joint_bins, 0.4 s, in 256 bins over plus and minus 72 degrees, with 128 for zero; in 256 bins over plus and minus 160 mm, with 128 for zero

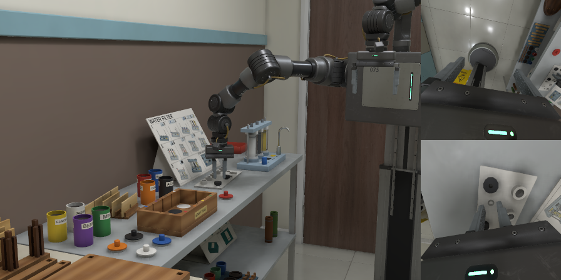R joints 98 11 130 88 48 9 125, 473 -536 39, 0 0 -100, 71 -71 0, 26. L joints 142 10 -116 105 -61 45 -160, 452 81 407, 0 0 -100, 26 -97 0, 110. Torso joints 804. Base. Camera 1994 758 528, -74 -65 -17, -66 75 0

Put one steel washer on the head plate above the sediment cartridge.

122 127 126 124 132 124 132 60 128 128 128 129 128 128 128 255 129 128 128 128
